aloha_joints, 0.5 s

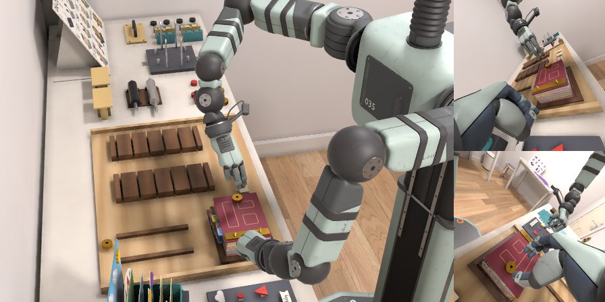R joints 88 68 74 117 46 -17 -120, 363 -200 133, -12 3 -99, 15 99 1, 36, tips 13 15 104, 20 64 105, 5 63 105, -9 34 55. L joints 104 -1 -3 93 -57 -5 -59, 425 13 100, -21 -31 -93, -30 92 -24, 0, tips 18 -36 68, 15 -37 104, 5 -36 63, -8 -34 56. Torso joints 815. Base. Camera 905 812 1087, -36 -71 -60, -89 45 1
[1.815, -0.014, -0.046, 1.622, -0.991, -0.092, -1.038, 0.00, 0.018, -0.036, 0.068, 0.015, -0.037, 0.104, 0.005, -0.036, 0.063, -0.008, -0.034, 0.056, 1.540, 1.191, 1.283, 2.039, 0.799, -0.302, -2.088, 0.45, 0.013, 0.015, 0.104, 0.020, 0.064, 0.105, 0.005, 0.063, 0.105, -0.009, 0.034, 0.055, 0.815, 0.000, 0.000, 0.000]

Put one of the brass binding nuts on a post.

[1.816, -0.014, -0.046, 1.622, -0.991, -0.092, -1.039, 0.00, 0.019, -0.037, 0.068, 0.014, -0.039, 0.104, 0.005, -0.036, 0.063, -0.008, -0.034, 0.056, 1.597, 1.057, 1.219, 1.929, 0.895, -0.461, -2.406, 0.44, 0.013, 0.015, 0.104, 0.020, 0.064, 0.105, 0.005, 0.063, 0.105, -0.009, 0.034, 0.055, 0.815, 0.000, 0.000, 0.000]
